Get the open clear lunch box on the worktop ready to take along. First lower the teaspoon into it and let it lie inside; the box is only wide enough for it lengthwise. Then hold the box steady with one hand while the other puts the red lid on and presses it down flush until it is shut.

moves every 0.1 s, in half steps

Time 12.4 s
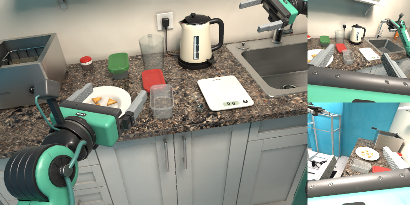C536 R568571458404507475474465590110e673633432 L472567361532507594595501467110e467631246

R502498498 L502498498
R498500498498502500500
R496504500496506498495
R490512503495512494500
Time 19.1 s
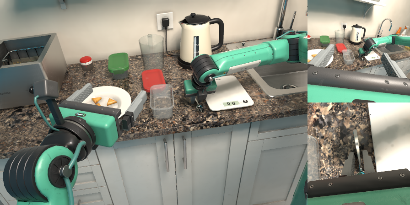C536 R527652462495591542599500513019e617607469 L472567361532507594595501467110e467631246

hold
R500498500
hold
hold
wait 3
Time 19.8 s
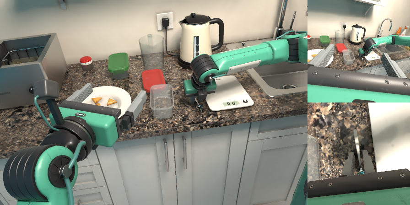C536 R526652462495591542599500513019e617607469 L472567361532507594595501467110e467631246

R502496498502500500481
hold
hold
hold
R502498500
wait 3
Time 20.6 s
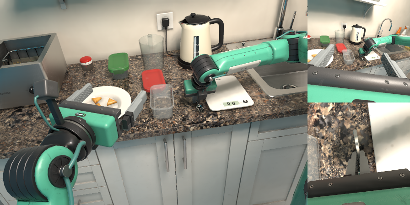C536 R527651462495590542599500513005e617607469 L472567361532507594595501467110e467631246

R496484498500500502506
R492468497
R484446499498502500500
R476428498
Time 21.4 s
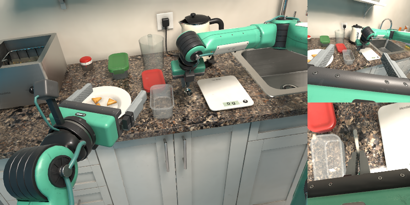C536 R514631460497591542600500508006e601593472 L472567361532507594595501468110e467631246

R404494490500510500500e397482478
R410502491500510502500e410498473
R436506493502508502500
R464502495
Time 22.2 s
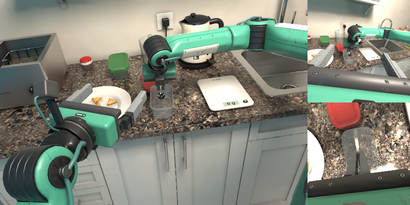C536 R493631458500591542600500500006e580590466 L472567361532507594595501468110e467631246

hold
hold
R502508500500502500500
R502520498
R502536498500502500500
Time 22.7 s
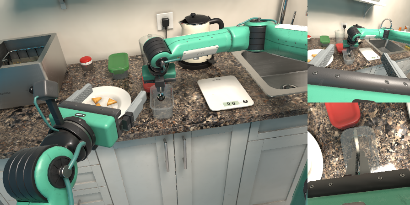C536 R493633458500591542600500499006e580592466 L472567361532507594595501467110e467631246

R502546498
R502552498
R502550498
R502542498
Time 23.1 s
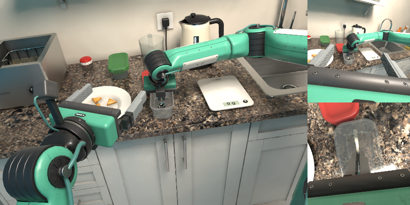C536 R493644458501591542600500499006e581597464 L472567361532507594595501467110e467631246

R502530498
R502522498
R502516498
R502508500
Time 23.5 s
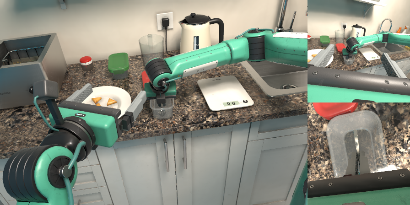C536 R493650458500591542600500499006e581600464 L472567361532507594595501467110e467631246

R502502500500500500513
hold
hold
hold
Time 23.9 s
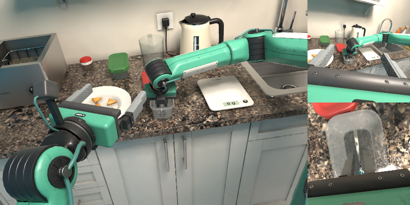C536 R492651458501591542600500499019e581600464 L472567361532507594595501467110e467631246

hold
hold
R504486500 L505506506
R504472502 L509518517498498500500
R502448504 L513534533498494502500
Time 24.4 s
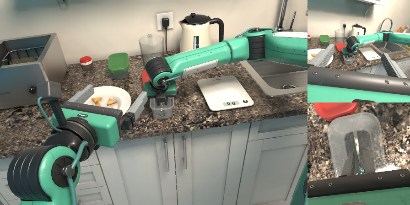C536 R493648458501591542600500499019e581598464 L473569363532508594595500468110e467632247

R500428506 L518550546496494502497
R496420520 L522562556494492500500
R493424538500496500500 L523568562496490500500
R489454565500492500500 L523570562496490502500
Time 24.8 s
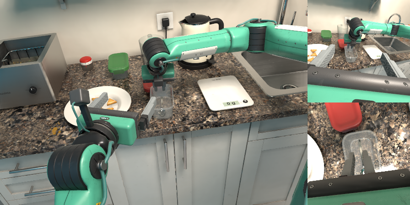C536 R492632463500591542600500500019e581591466 L476583375526510596597500474107e470637251

R485486587500490500540 L525572564494492502500
R482504597500488500540 L523572564494492502500
R482508595500488502540 L523572564494490502497
R483514583502490502540 L523570562494490502500
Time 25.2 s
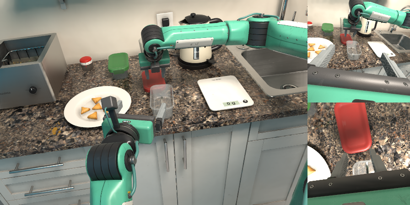C536 R488631483496591541600500508059e582588467 L481599390519515597598500481104e475645260

R486520569502492500540 L523568562494492502500
R489528559502496500531 L521570562494490500500
R490532549 L521572562494490500500
R493526536 L523570562494492502500
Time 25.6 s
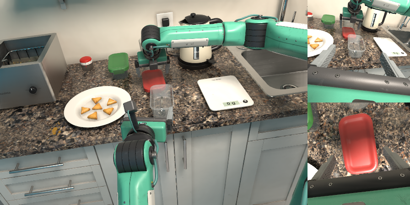C536 R485637497495591541599500512110e580589466 L485615404513519597599499487104e485654271

R498518522 L523570562494490502500
R499508510 L521570562496490502500
L521568560496490502500
L520566556494492500500
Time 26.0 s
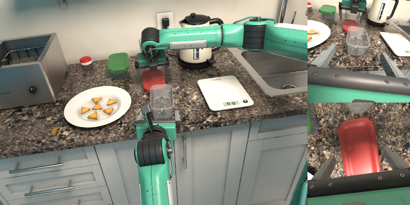C536 R484640501495591542599500512110e580590466 L490632418506523597600500494104e496661282

L516556547496494500500
L511540533496494500500
L509522519
L504508506
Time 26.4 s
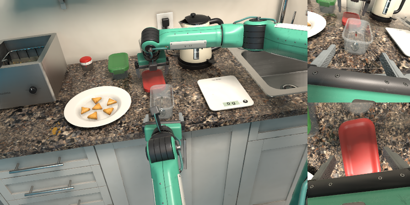C536 R484640501495591542599500512110e580590466 L493641427502526597600500498104e503664288

hold
hold
hold
L502498498
hold
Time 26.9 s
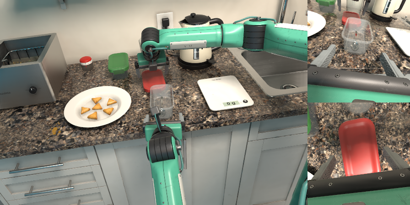C536 R484640500495591542599500512110e580590466 L493642427502526597600500498104e503664289

R500496496
hold
hold
R500498496
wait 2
R500504500
R500512504
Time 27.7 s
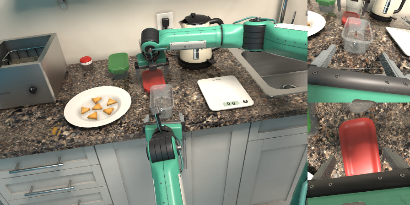C536 R484641501495591542599500512110e579591465 L493642427502526597600500498104e504664289

R502522506
R502528506
R502528502
R500524498
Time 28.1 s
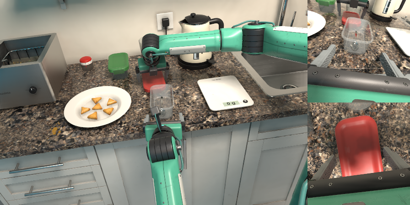C536 R484647502495591542599500512110e579593465 L493642427502526597600500498104e504664289

R500520496
R502516498
R502508498
hold
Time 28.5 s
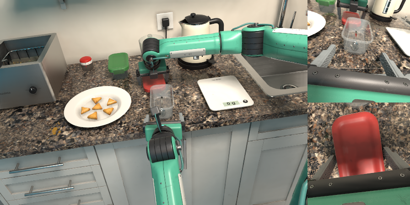C536 R484650502495591542599500512110e579595464 L493642427502526597600500498104e504664289

hold
R500496498500500500483
hold
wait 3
R502498496500500500494
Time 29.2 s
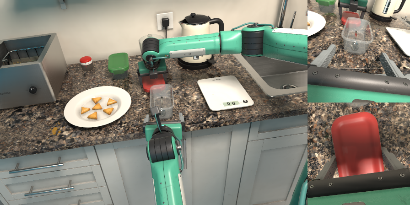C536 R484650502495591542599500512097e579595464 L493642427502526597600500498104e504664289

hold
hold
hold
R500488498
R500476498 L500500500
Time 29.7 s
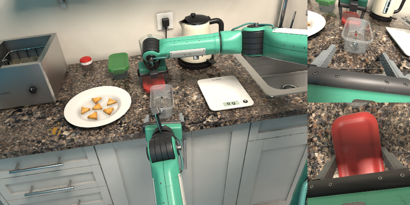C536 R484650502495591541599500512097e579595464 L493642427502526597600500498104e504664289

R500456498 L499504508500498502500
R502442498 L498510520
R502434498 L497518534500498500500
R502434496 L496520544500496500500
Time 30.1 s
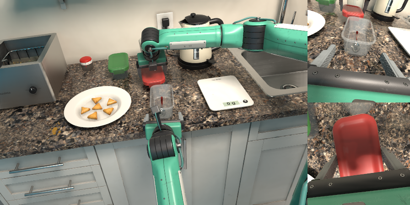C536 R484639502495591541599501512098e579590466 L492644432501526596600500499104e505663293

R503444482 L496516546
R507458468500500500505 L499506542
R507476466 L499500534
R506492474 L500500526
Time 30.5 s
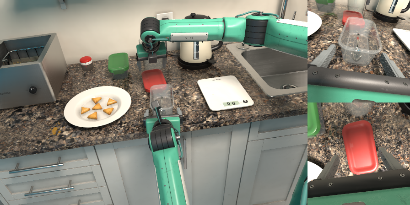C536 R485630497494591542599501512093e581586467 L491647442499526596600500501104e506662301

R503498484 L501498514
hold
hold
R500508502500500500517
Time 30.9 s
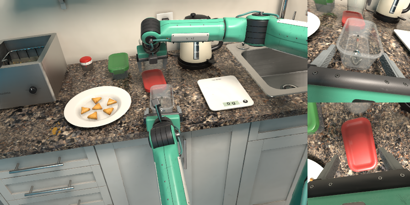C536 R485630496495591541599501512093e581587467 L492647444499526596600500501104e506662303

R499522508500498500500 L500498498
R499536512502496500500
R499544516502496500500
R499546516500496498500
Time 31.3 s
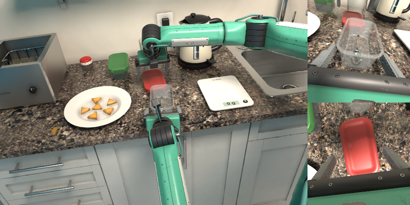C536 R485637499494591542599500514110e581590466 L491647444499526596600500501104e506662303

R499544514500496498500
R499540508
R500534502
R500528498
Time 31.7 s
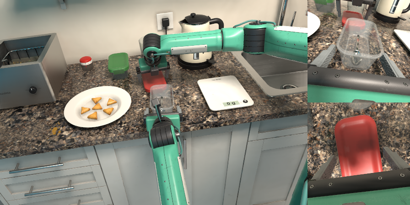C536 R484647501494591541599499516110e580594465 L491647444499526596600500501104e506662303

R500520498
R500512496
hold
hold
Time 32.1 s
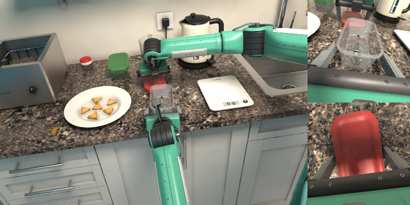C536 R484650501494591542599500515110e580595465 L492647444499526596600500501104e506662303

R502496498502500500483
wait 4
R500496496500500500494
hold
hold
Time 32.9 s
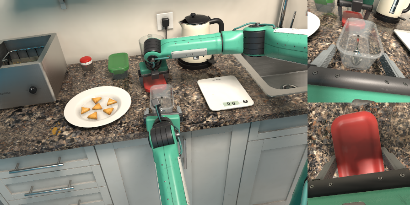C536 R485650501494591542599499515097e580595465 L492647444499526596600500501104e506662303

R500488498
R500476498
R500460498
R500444496 L500496496
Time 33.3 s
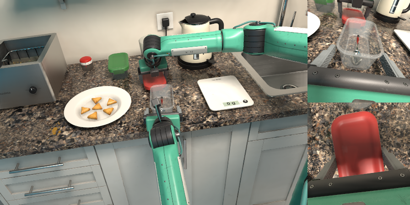C536 R484646501494591542599500516097e580593465 L491647444499526596600500501104e506662303

R500434496 L500496496502500500500
R500434494
R503442484
R506456472500500500500
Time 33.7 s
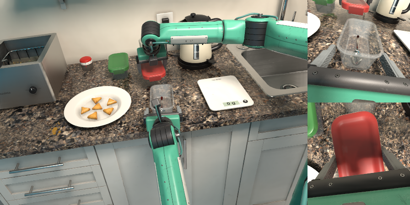C536 R485633500494591542599500516097e581588467 L491647444499526597600500501104e506662303

R506474470
R506490476
R503498484
hold
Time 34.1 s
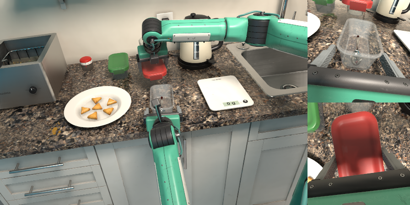C536 R486630495494591542599500516097e582587467 L491647444499526597600500501104e506662303

hold
L500498498500500500469
hold
hold
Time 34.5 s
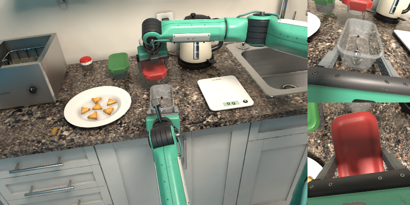C536 R486630495494591542599500516097e582587467 L491647444499526597600500501078e506662303

hold
hold
L500498496500500500493
L500498496500500500504
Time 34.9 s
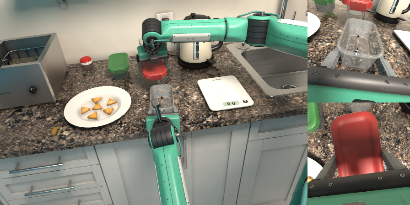C536 R486630495494591542599500516097e582587467 L491647444499526597600500501078e506662303

hold
hold
hold
hold
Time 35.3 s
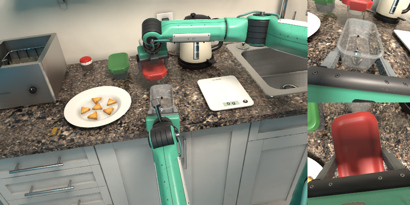C536 R486630495494591542599500516097e582587467 L491647444499526597600500501078e506662303

hold
hold
L500496494
hold
hold
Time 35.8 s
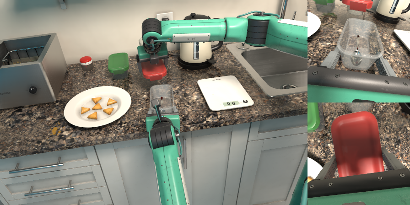C536 R486630495494591542599500516097e582587467 L491647443499526597600500501078e506662303

hold
R503498484500502500500
R507498468500504500500
R512498445500506500500
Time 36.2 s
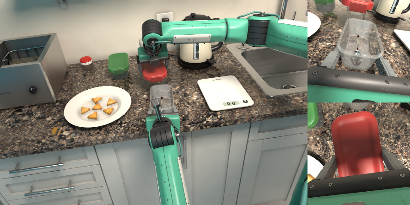C536 R486630491494591542599500514097e582587467 L491647444499526596600500501078e506662303

R518498421500510500500
R522498405500512500500
R522498399500512500500
R522502403500512498500
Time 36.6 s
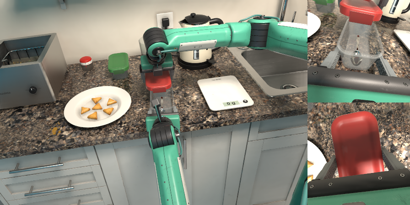C536 R491630471498590543600500505097e583590467 L491647443499526597600500501078e506662303

R519504413500510498490
R514506431498506500500e487506493
R510510449498504500500e490494497
R509510463
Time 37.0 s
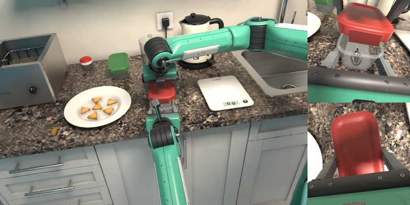C536 R494633458500591543600500501097e581591466 L491647443499526597600500501078e506662303

R506508472
R505504484
L502496498
R500498498
